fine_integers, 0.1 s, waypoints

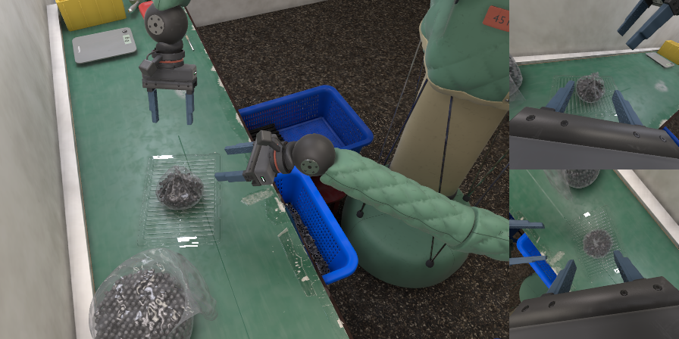R 573 -656 964, 38 13 -91, 33 -95 0, 70. L 599 -508 903, 18 -91 -38, -98 -20 0, 70. Camera 1107 -196 1614, -57 -27 -78, -42 91 -1
57307,-65559,96438,-29646,-4953,-6295,6957,59942,-50800,90300,16576,-13613,11175,7041

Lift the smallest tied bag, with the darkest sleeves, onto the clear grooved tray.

done
